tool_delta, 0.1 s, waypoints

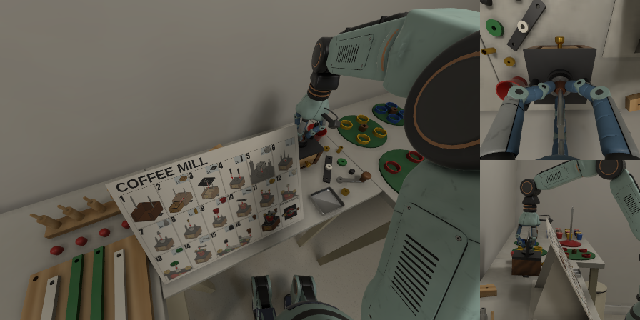R 214 435 449, 0 100 0, -99 0 12, 20, tips 0 -18 146, 16 9 146, -17 9 146. Camera 557, 0 79 61, 100 0 0

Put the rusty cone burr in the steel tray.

R500500501500500500489t500506500i494497500m505497500
